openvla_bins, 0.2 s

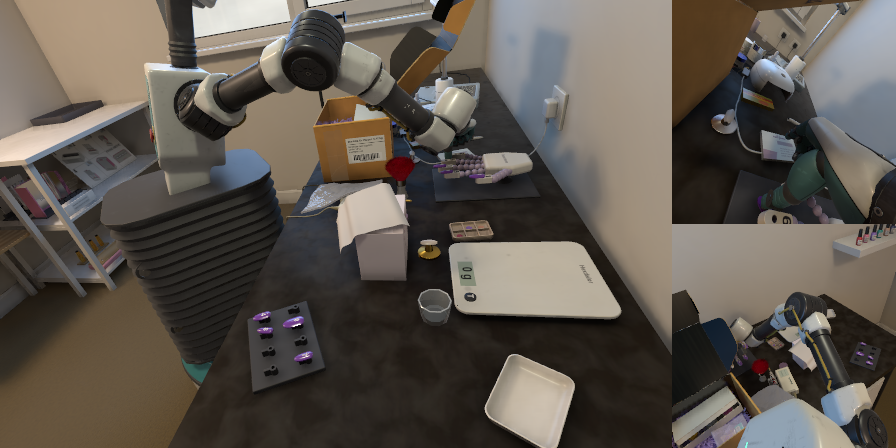R 304 -186 939, 23 66 71, 29 -74 60, 62, tips 15 -6 124, 15 100 126, 6 44 74, -10 40 66, -21 39 60. Base. Camera 1195, -16 -82 -55

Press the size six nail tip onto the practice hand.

129 129 129 128 128 128 164 128 128 128 128 128 128 128 128 128 128 128 128 128 128 128 128 128 128
